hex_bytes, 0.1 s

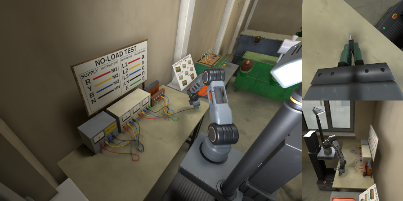R 410 831 966, 37 93 6, 14 1 -99, 11. Base. Camera 872, 1 62 78, 100 -2 0

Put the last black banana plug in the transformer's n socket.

7E57E572E8627FB725FFF800800800
